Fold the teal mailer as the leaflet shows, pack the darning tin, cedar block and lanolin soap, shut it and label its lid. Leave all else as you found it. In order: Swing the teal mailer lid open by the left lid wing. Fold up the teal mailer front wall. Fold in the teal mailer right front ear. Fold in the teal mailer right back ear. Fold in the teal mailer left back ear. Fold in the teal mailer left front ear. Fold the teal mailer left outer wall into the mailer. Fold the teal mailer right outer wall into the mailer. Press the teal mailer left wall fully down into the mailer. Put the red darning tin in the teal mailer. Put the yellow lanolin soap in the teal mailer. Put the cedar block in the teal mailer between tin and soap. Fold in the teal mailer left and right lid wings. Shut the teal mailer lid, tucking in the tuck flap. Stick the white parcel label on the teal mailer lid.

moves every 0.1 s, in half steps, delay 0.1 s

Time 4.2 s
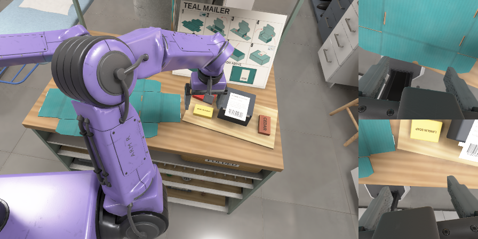C556 R527647366500600500600500508094e474558310 L441652373500600500600500508094e367590334

hold
B500500497
B500500490
B500500479
R503500499 B500500467
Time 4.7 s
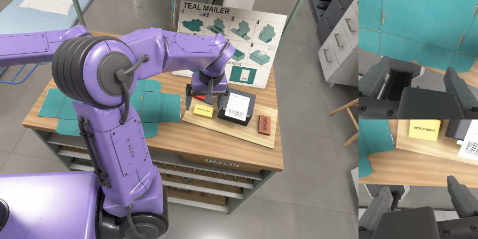C556 R529647364500600500600500507094e475558310 L443652373500600500600500507094e368590335

R504500497 L503500499 B500500456
B500500446
L503500499 B500500438
R501500498 B500500431
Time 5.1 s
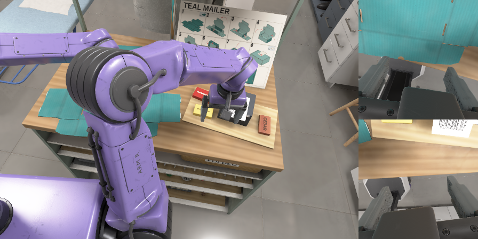C556 R542647351500600500600500494094e480558304 L458652370500600500600500494094e377590341

R501500498 B500500425
B500500419
R502500496 L502500496 B500500415
B500500413
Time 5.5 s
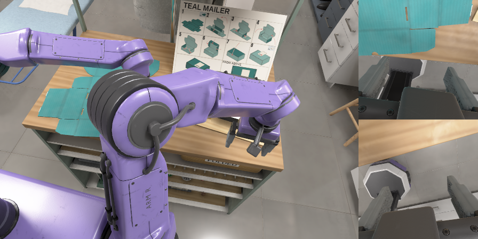C556 R559647325500600500596500473094e489558293 L481652362500600500596500473094e395590350

L501498498 B500500412
B500500413
L500498500 B500500415
B500500419
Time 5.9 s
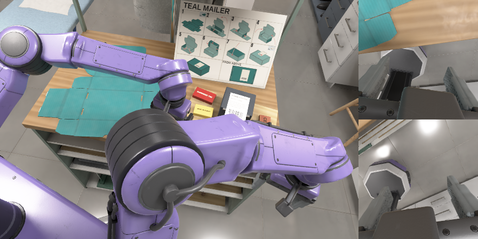C556 R573647287500600500586500448094e497558273 L507652343500600500586500448094e425590356

B500500424
B500500431
R499498502 B500500439
L497500501 B500500447
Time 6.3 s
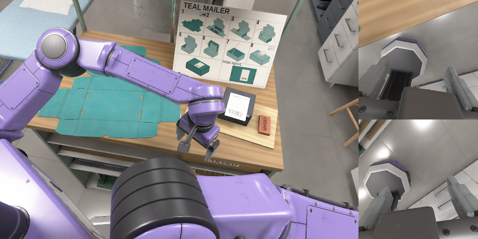C556 R576647258500600500574500433094e499558260 L523652326500600500574500432094e444590355

B500500457
R498500504 L498500504 B500500467
B500500479
R500500504 L498500504 B500500489
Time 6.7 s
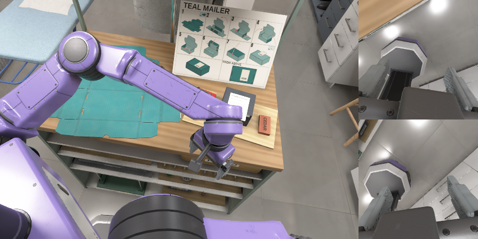C556 R576647244500600500567500426094e499558254 L529652317500600500567500426094e452590353

R500500504 L498500504 B505500497
B514500500
B519500501
B514500501
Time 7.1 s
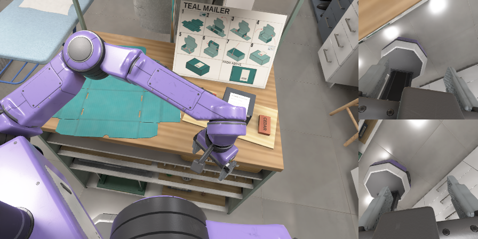C556 R578647246500600500566500425094e502558255 L532652319500600500566500425094e457590356

B505500506
B500500515
B499500530
R496496503 L495498502 B500500543
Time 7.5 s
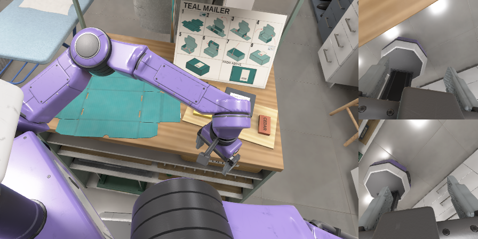C556 R580647252500600500569500428094e504558259 L531652323500600500569500428094e455590357

B500500556
B500500566
B500500574
R496496500 L495496497 B500500579
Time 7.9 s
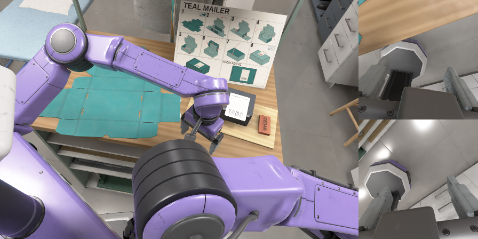C556 R580648275500600500579500439094e503558267 L521653338500600500579500438094e443590359

B500500582
L499500502 B500500583
B500500582
B500500578
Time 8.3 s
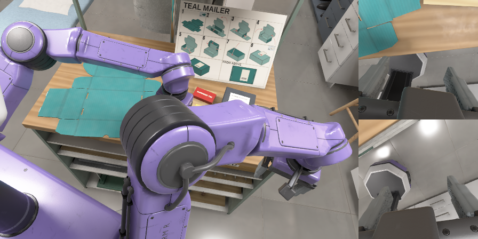C556 R573647307500600500591500458094e500558283 L501652356500600500591500458094e420590359

B500500571
B500500562
R501500498 B500500551
R502502496 L503500499 B500500539
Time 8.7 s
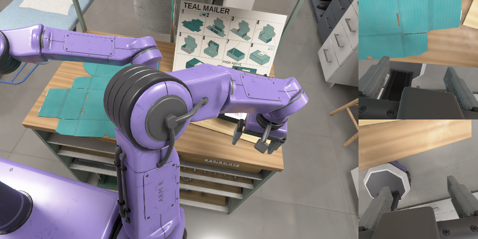C556 R560647335500600500597500478094e493558298 L480652368500600500597500477094e397590353

B500500526
R502500496
R503500495 L504500497
hold
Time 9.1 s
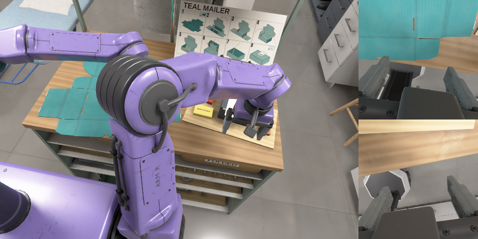C556 R556647341500600500598500482094e491558300 L475652370500600500598500482094e393590351

hold
hold
R499498502
hold
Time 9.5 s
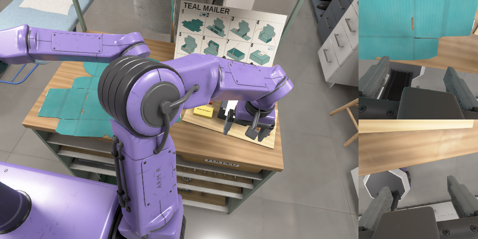C556 R557647340500600500598500482094e491558300 L475652369500600500598500482094e394590351

hold
hold
hold
L501500503
L502502513505496498500
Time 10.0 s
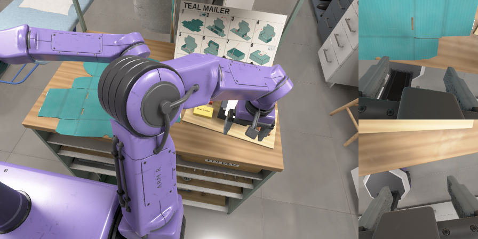C556 R557647340500600500598500482094e491558300 L475652369500600500598500482094e394590352

L506504528512492495500
L509506548519488490500
L513506568527484483500
L516504588535480478500e486500504
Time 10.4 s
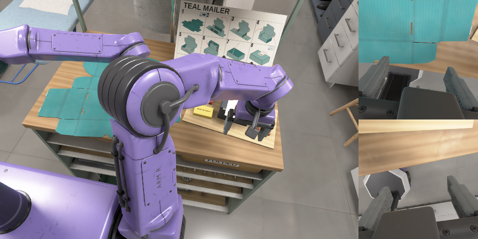C556 R557647340500600500598500482094e491558300 L476653372502600505599499485094e394590352

L520498606542476473500e485498503
L524492620546474465500e483496502
L530482631549474458500e480498503
L532472635551476450500e477500506
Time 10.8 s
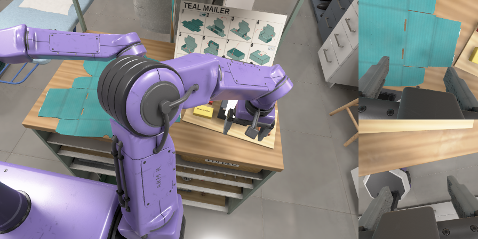C556 R557647340500600500598500482094e491558300 L480653389514595527599486496094e391590352

L534458636553480444500e472500506
L539448627551486439500e470500505
L541440615547494432500e469502506
L543434593540504429500e468502505
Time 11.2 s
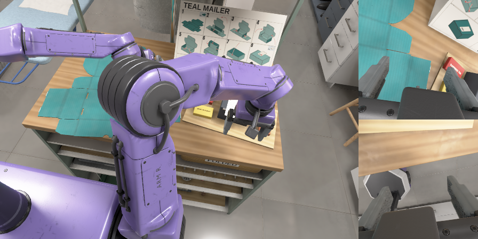C556 R557647340500600500598500482094e491558300 L485647410535577553591459500094e387591353

L542436570531516428500e465502506
L539440541522526430500e463500505
L531444519513538437500e461500504
L513444505510546447500e456498501
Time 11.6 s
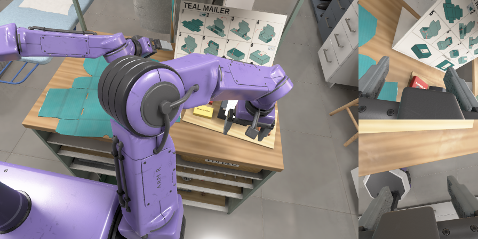C556 R557647340500600500598500482094e491558300 L491638421562549561570430485094e382591354

L488446496507554461500e448496499
L460462485501558478500e441492496
L431492477492558498500e438492494
L403530469483556518500e438492492
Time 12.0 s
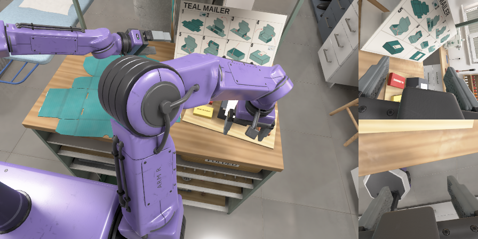C556 R557647340500600500598500482094e491558300 L491630421583532545549419468094e376590354

L375566467475548539500e439492490
L348592471468538555500e442492489
L321608479465526570500e446492487
L297614489465512579500e450494487
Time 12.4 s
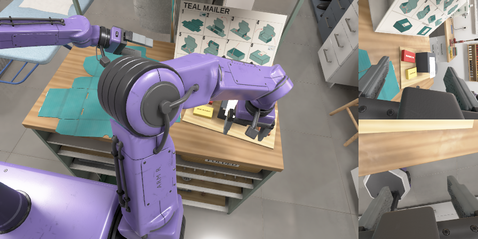C556 R557647340500600500598500482094e491558300 L472639416585550515552423464094e365589352

L279612498465500586500e455496487
L271600504469490588500e457496486
L269586508473482588500e464498487
L276568512480476584500e467498489
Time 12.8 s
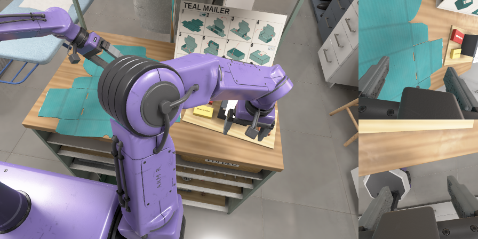C556 R557647340500600500598500482094e491558300 L440655415556583503580446475094e357588350

L289550512486474577500e472498489
L310532512490474570500e475498491
L338520511494476558500e480500491
L368510509495478547500e485500494
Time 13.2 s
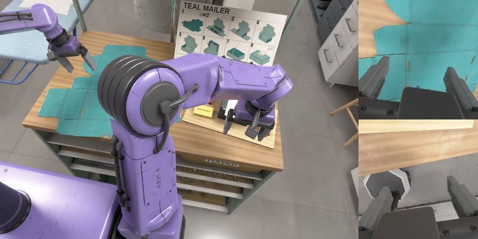C556 R557647340500600500598500482094e491558300 L412663417524597501596476488094e354588349

L401504506497484535500e489500494
L436500505498490524500e495500497
hold
hold
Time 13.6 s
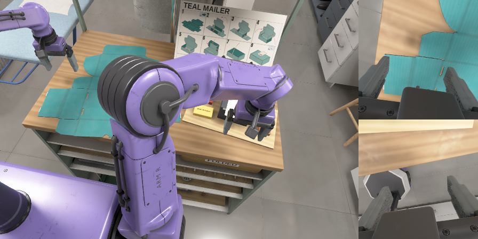C556 R557647340500600500598500482094e491558300 L393664418502600500600498499094e351588348

hold
hold
hold
R496506500497500501500
R486518497493500505500e512500504
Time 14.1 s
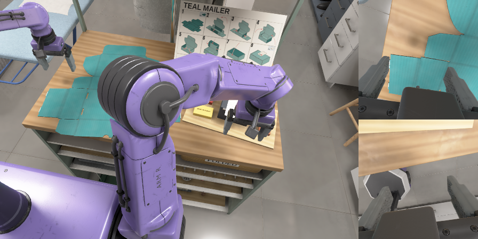C556 R557647340500600500598500482094e491558300 L392664418500600500600500499094e351588348

R469538495484500509500e523502508
R450560491475498516500e537502511
R431576488466498518500e549508515
R413588485459494521500e562512520
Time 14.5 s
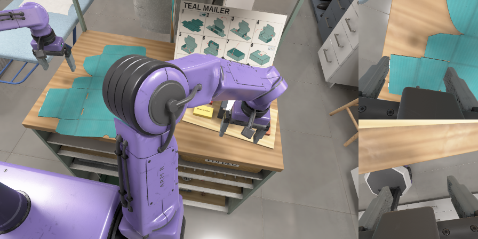C556 R552653339495600492598503482094e495559302 L392664418500600500600500499094e351588348

R397592481453492520500e574516519
R385588482452488517500e584520520
R378580482452484513500e593526520
R377566493460480508500e599532519
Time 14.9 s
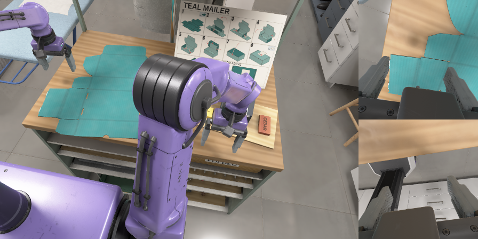C556 R537667337486594467598509485094e507561305 L392664418500600500600500499094e351588348

R378550503470478502500e603538514
R383532519484478496500e606544509
R390516536498480492500e605548504
R399502553513484489500e601554502
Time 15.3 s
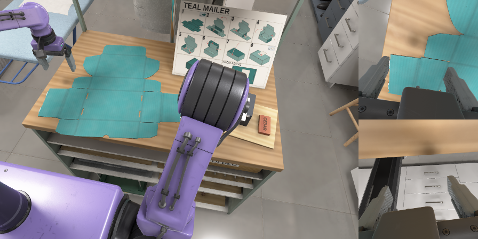C556 R518675337490586451600508495094e522567307 L392664418500600500600500499094e351588348

R410492567524486488500e595558501
R418486577535488489500e589562500
R428478584543490491500e580562499
R438472587548496494500e572560497
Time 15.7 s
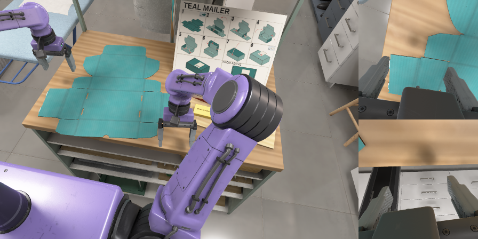C556 R504674347500592460600502504094e536576307 L392664418500600500600500499094e351588348

R449464586551502498500e562556495
R461460581549506501500e555550491
R473458572544508503500e544542490
R482460559537508504500e534534491
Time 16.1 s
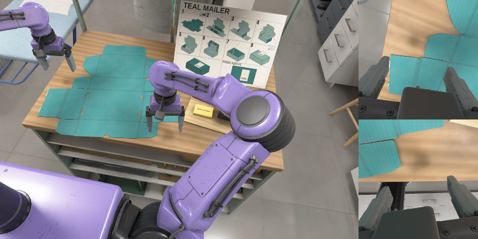C556 R497670359502598482600499504094e543583307 L392664418500600500600500499094e351588348

R489468542526508502500e524524493
R493480526517506502500e514514496
Re508508498
R499496506
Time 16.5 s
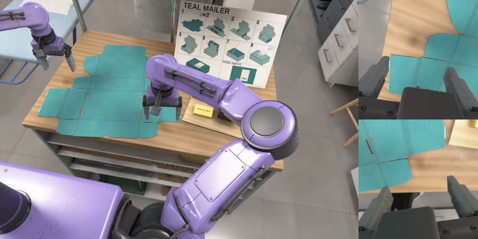C556 R495665366500600498600500500094e547587306 L392664418500600500600500499094e351588348

hold
hold
hold
hold
R501504498500500500467 L500502500500498500467
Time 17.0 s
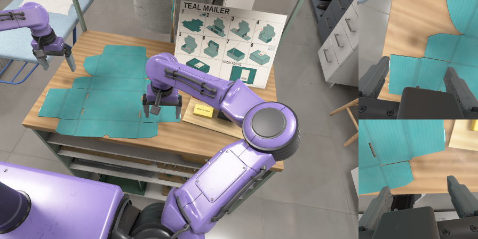C556 R495664367500600500600500499094e548587305 L392664418500600500600500499094e351588348

R499506497500500500460 L500506500500498500460
R499510497500500500460 L500510500500498500460
R500512500500500500460 L500512500500500500460
R500518500500500500460 L501518498501500498460
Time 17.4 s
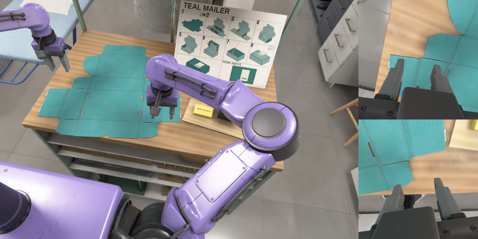C556 R495665367500600500600500499024e548588306 L392665418500600500600500500018e352588348

R500528500500500500476 L501528498501500498482
R500552500 L501552498
R500570500e500528521 L500570500
R500562500e501526519 L500562500
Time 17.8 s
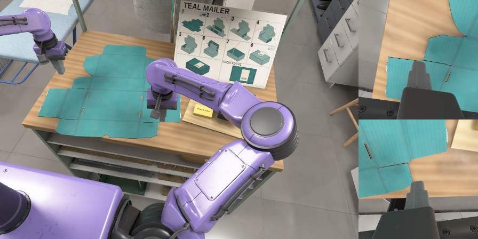C556 R495671367500600500600500499000e547590307 L392672418500600500600500500000e352591349

R500540500e503520511 L500540500
hold
R499504497
hold
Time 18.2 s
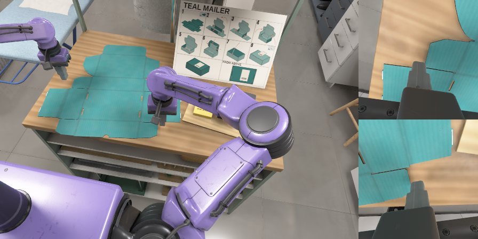C556 R495677367500600500600500499000e548592309 L392677418501600500600499500000e352592350

hold
R500528500 L499528502
R499552502 L499552502
R497564501 L498564499e503530515
